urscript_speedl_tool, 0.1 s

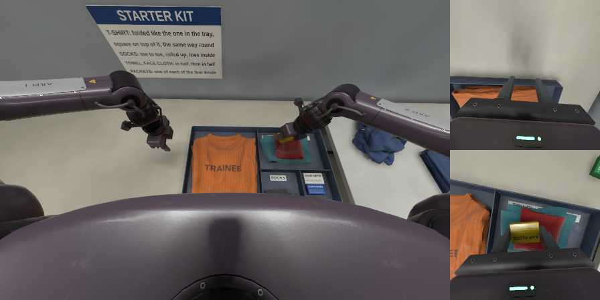R 272 571 361, -7 96 27, 97 0 26, 59. L -236 543 306, -1 100 8, 3 -8 100, 44. Base. Head 0 63. Camera 693, 0 89 45, 100 0 0

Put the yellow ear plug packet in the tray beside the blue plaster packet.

speedl(in_tool([-0.185, 0.044, -0.056, -0.11, 0.03, 0.24]), a=5) # right
rq_move(123) # right
speedl(in_tool([0.000, 0.000, 0.000, 0.00, 0.00, 0.00]), a=5) # left
rq_move(154) # left
set_base([0.000, 0.000, 0.00])
set_head([0.00, 0.00])
